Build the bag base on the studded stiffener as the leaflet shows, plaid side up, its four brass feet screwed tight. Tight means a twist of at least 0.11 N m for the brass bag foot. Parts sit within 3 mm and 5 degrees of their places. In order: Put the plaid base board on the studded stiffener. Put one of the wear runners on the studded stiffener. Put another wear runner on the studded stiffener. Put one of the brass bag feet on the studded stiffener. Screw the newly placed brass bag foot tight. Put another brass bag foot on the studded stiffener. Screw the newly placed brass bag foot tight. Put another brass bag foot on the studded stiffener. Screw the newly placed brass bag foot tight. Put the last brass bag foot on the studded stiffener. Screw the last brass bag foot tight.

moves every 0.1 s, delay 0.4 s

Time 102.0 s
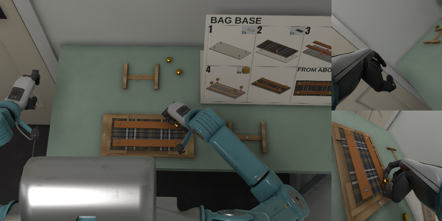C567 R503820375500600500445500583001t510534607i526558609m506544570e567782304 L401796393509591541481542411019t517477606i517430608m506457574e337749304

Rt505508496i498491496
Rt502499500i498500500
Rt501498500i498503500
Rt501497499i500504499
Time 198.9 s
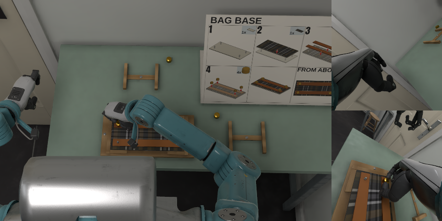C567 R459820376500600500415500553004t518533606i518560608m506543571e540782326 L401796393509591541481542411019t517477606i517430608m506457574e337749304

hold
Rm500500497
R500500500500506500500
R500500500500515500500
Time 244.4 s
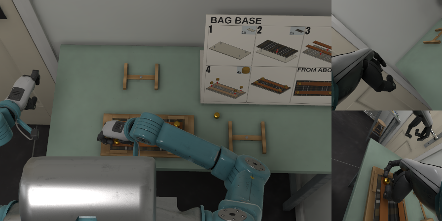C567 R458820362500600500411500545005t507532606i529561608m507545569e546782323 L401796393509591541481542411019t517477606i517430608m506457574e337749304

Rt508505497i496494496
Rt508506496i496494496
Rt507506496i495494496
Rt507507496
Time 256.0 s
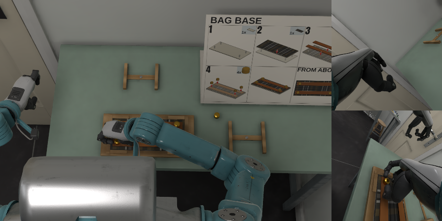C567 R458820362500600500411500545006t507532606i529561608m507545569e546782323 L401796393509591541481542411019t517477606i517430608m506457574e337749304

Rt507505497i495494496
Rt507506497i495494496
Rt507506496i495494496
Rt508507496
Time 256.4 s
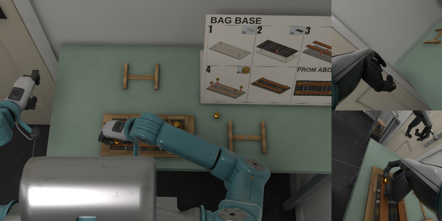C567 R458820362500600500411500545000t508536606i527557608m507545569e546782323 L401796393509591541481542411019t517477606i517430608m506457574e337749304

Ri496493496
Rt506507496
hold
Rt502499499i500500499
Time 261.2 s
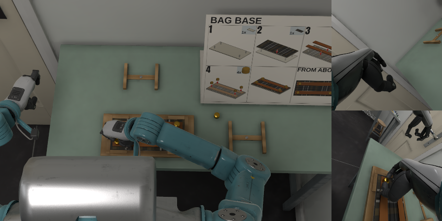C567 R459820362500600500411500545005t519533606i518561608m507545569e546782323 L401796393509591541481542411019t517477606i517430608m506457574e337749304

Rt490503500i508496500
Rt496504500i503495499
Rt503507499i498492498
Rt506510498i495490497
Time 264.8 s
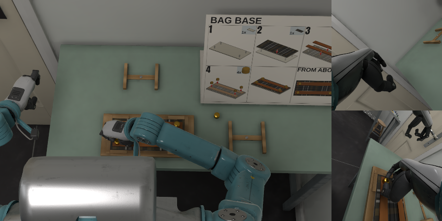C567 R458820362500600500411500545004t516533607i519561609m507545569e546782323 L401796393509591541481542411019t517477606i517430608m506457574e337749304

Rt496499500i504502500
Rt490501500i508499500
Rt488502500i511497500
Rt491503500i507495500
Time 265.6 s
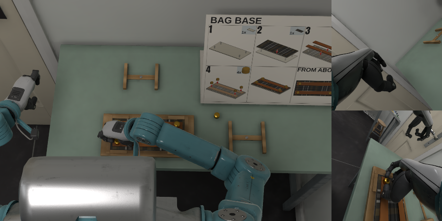C567 R458820362500600500411500545008t510531606i526563608m507545569e546782323 L401796393509591541481542411019t517477606i517430608m506457574e337749304

Ri495494497
Rt507505497i495494496
Rt507506497i495494496
Rt508506497i496494496
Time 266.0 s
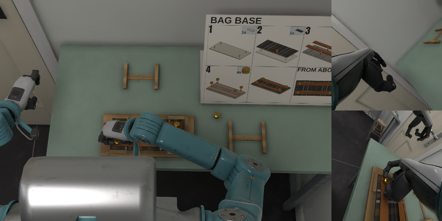C567 R458820362500600500411500545000t508536606i528557608m507545569e546782323 L401796393509591541481542411019t517477606i517430608m506457574e337749304

Rt508507496i496493496
Rt507507496i496493496
hold
Rt504507496
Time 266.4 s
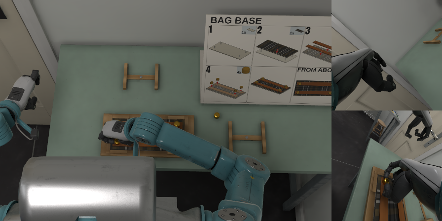C567 R458820362500600500411500545002t511534607i525559609m507545569e546782323 L401796393509591541481542411019t517477606i517430608m506457574e337749304

Rt501499499i499500499
Rt502497499i500504499
Rt501497500
Rt498498500i502503500
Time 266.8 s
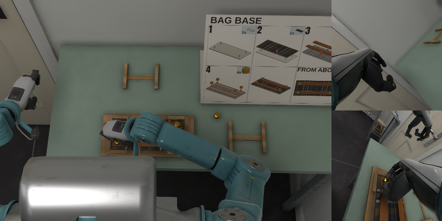C567 R458820362500600500411500545004t518533607i519560609m507545569e546782323 L401796393509591541481542411019t517477606i517430608m506457574e337749304

Rt492500500i506500500
Rt488502500i510497500
Rt489503500i509496500
Rt495504500i504495499
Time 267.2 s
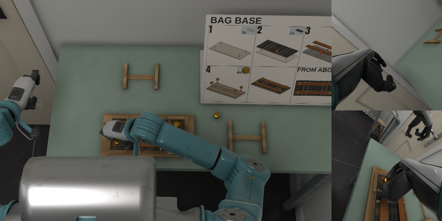C567 R458820362500600500411500545008t519531606i518563608m507545569e546782323 L401796393509591541481542411019t517477606i517430608m506457574e337749304

Rt502507499i499493498
Rt506509498i495491497
Rt507507498
hold
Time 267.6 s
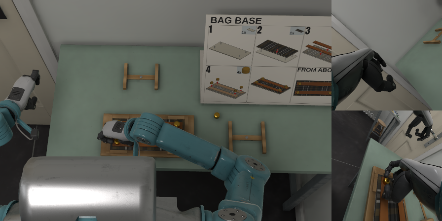C567 R458820362500600500411500545006t508532606i528562608m507545569e546782323 L401796393509591541481542411019t517477606i517430608m506457574e337749304

Rt507505498i496494497
Rt507505497i495494496
Rt507506497i495494496
Rt507506496i495494496
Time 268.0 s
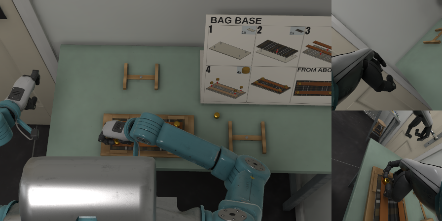C567 R458820362500600500411500545000t508536606i527558608m507545569e546782323 L401796393509591541481542411019t517477606i517430608m506457574e337749304

Rt507507496i496493496
Rt507507496
Rt506507496i499492496
Rt503499500i499499500
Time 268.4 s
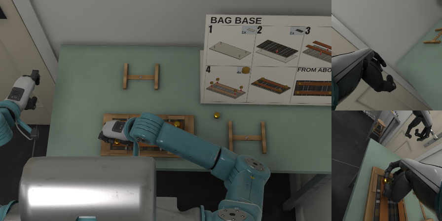C567 R458820362500600500411500545003t512534607i524559608m507545569e546782323 L401796393509591541481542411019t517477606i517430608m506457574e337749304

Rt502498500i499502500
Rt501497499i499504499
Rt499498499i500503499
Rt494499500i505501500
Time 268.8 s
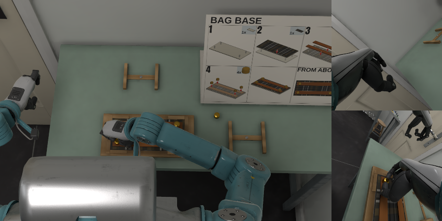C567 R459820362500600500411500545004t518533607i519561608m507545569e546781323 L401796393509591541481542411019t517477606i517430608m506457574e337749304

Rt489501500i509499500
Rt488502500i510496500
Rt493503500i507495500
Rt499506500i501493499
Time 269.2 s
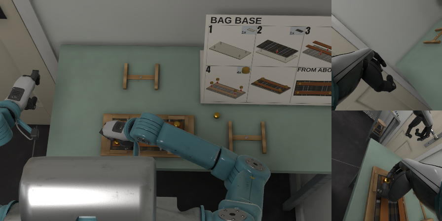C567 R458820362500600500411500545009t519530606i518564608m507545569e546782323 L401796393509591541481542411019t517477606i517430608m506457574e337749304

Rt505509498i496492497
Rt506509497i494491496
Rt506506498i495494497
Rt507505498
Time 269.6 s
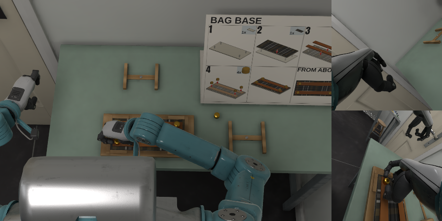C567 R458820362500600500411500545006t507532606i529561608m507545569e546782323 L401796393509591541481542411019t517477606i517430608m506457574e337749304

hold
Rt507506497i496493496
Rt507506497
Rt508507496i496493496
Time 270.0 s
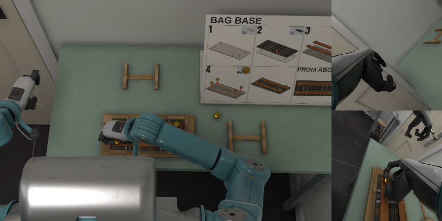C567 R458820362500600500411500545001t508536606i526558608m507545569e546782323 L401796393509591541481542411019t517477606i517430608m506457574e337749304

Rt507507496i496493496
Rt506507496
hold
Rt502499499i499501499
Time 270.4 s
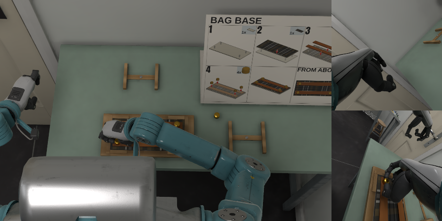C567 R458820362500600500411500545003t513534607i523559609m507545569e546782323 L401796393509591541481542411019t517477606i517430608m506457574e337749304

Rt502497499i499504499
hold
Rt497498500i503503500
Rt491500501i508500500
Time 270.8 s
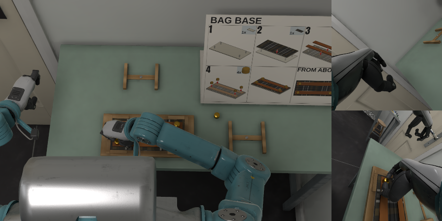C567 R459820362500600500411500545004t518533607i518560609m507545569e546782323 L401796393509591541481542411019t517477606i517430608m506457574e337749304

Rt488502501i511497500
Rt490503500i508495500
Rt496504499i503494499
Rt502507499i497492498
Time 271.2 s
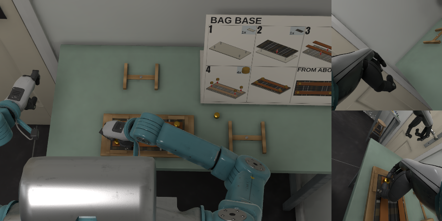C567 R458820362500600500411500545009t519530606i518564608m507545569e546782323 L401796393509591541481542411019t517477606i517430608m506457574e337749304

Rt506509498i495491497
Rt506507498i495493497
Rt507506498
hold
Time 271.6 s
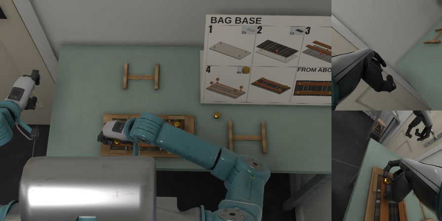C567 R458820362500600500411500545004t507533606i529560608m507545569e546782323 L401796393509591541481542411019t517477606i517430608m506457574e337749304

Rt508505497i496494496
Ri495494496
Rt508506496i495494496
Rt508507496i496493496
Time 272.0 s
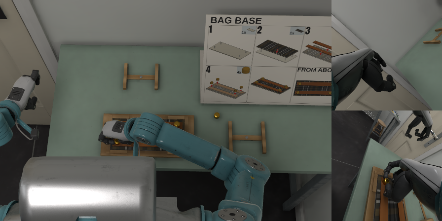C567 R458820362500600500411500545001t509535607i526558608m507545569e546782323 L401796393509591541481542411019t517477606i517430608m506457574e337749304

R500501500t507507496
Ri499492496
Rt503499500i498500499
Rt504498499i499503499
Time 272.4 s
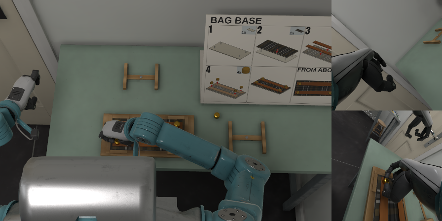C567 R458820362500600500411500545003t513534607i522560609m507545569e546781323 L401796393509591541481542411019t517477606i517430608m506457574e337749304

Rt504497499i499504499
Rt500497500i501503500
Rt494499500i506501500
Rt489501501i510498500
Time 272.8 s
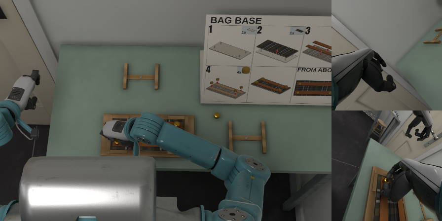C567 R458820362500600500411500545004t516533606i519561609m507545569e546782323 L401796393509591541481542411019t517477606i517430608m506457574e337749304

Rt488503500i510496500
Rt493504500i505495499
Rt500506499i499493498
Rt505509498i495491497
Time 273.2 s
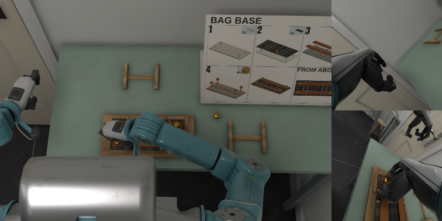C567 R458820362500600500411500545010t517530606i520565608m507545569e546782323 L401796393509591541481542411019t517477606i517430608m506457574e337749304

Rt506509497i495491497
Rt506506498i496494497
Rt507505498i496494497
Ri495494496
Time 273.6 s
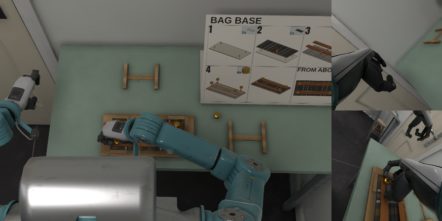C567 R458820362500600500411500545002t507534606i529559607m507545569e546782323 L401796393509591541481542411019t517477606i517430608m506457574e337749304

Rt508505497
Rt509506496i495494496
R500501500500500500500t510506496
Ri496493496
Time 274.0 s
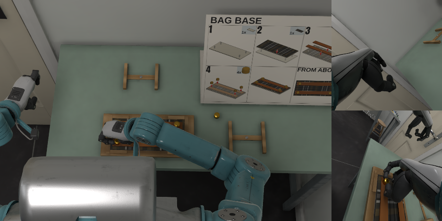C567 R458820362500600500411500545000t509536607i527557608m507545569e546782323 L401796393509591541481542411019t517477606i517430608m506457574e337749304

R500501500t509507496
hold
Rt504504498i500495497
Rt502500499i499500499
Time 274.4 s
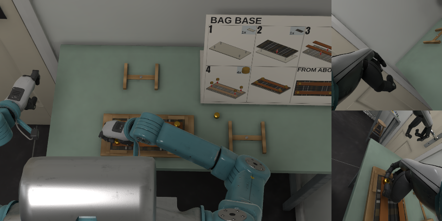C567 R458820362500600500411500545003t512534607i522560609m507545569e546781323 L401796393509591541481542411019t517477606i517430608m506457574e337749304

Rt502497500i499504500
Ri499504500
hold
Rt500499500
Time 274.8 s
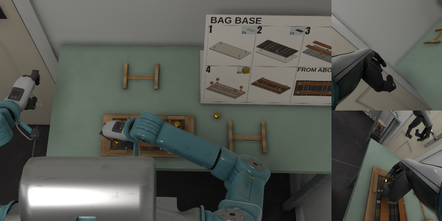C567 R458820362500600500410500545004t517533606i518561609m507545569e546782323 L401796393509591541481542411019t517477606i517430608m506457574e337749304

Rt499499500
Rt499500500
Rt499499500m500499503
Rt499498500i500501499m500499505
